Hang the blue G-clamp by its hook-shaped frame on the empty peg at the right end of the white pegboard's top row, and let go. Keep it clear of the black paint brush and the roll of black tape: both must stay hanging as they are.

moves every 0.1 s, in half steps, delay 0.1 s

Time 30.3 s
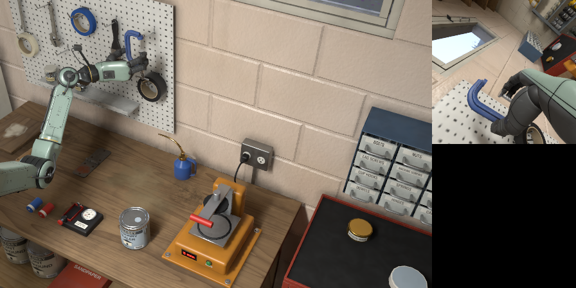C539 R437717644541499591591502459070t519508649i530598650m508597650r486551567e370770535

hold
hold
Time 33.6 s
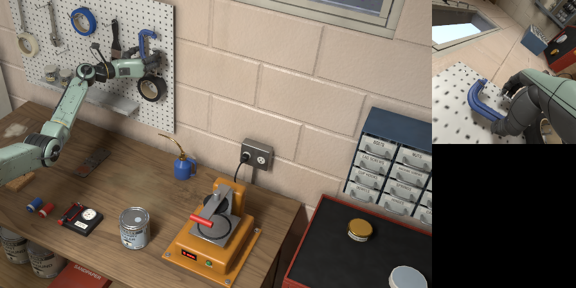C539 R447725664540499592592503460070t519508648i530598650m508597650r486551567e375754545

Rt500499500i500501500m500501500
hold
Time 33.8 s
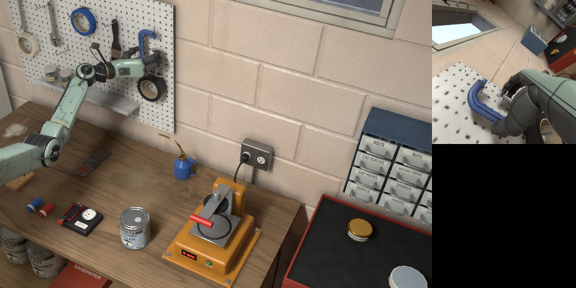C539 R447725664540499592592503460073t518506648i530599650m508597650r486551567e375754545

Rt501501500i500501500m500501500
Rt501500500i500501500m500501500
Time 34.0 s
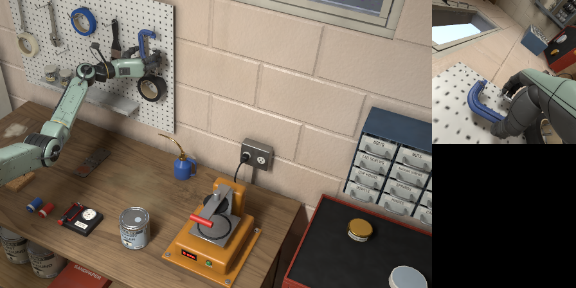C539 R447725664540499592592503460075t518506648i529600650m508599650r486551567e375754545

R499500499t501496500i500505500m500505500r500500501
Rt502495500i501510500m500509500r500498506
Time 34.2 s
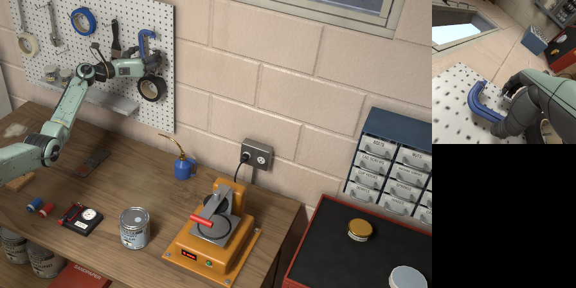C539 R447725664540499592592503460076t518505648i529601650m508600650r486551567e375754545

Rt501494500i501513500m500511500
Rt501495500i501511500m500510500r500499506
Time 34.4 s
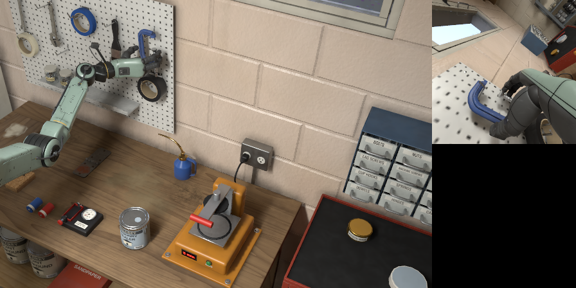C539 R446725664540499592592503460085t519502648i530607650m508605650r487550570e375754545

Rt500497500i501504500r500499507
Rr500499506
